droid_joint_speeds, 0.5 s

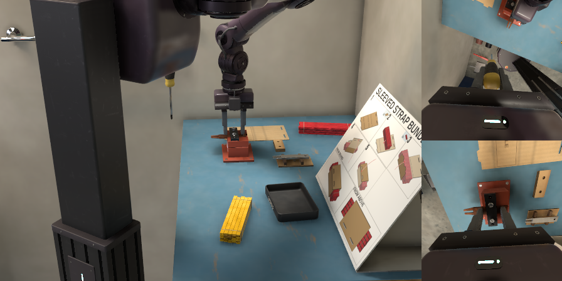R joints 86 5 -123 79 -57 2 -49, 460 -9 78, 0 0 -100, 57 -82 0, 40. L joints 116 43 -118 126 -71 9 131, 380 158 268, 0 0 -100, -64 -77 0, 29. Torso joints 910. Base. Camera -843 -795 707, 76 51 -40, 55 -84 -2

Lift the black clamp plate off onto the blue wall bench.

[-0.02, 0.00, 0.00, -0.02, 0.01, 0.02, -0.02, 1.00, 0.00, 0.00, 0.00, 0.00, 0.00, 0.00, 0.00, 1.00, 0.000, 0.000, 0.000, 0.000]
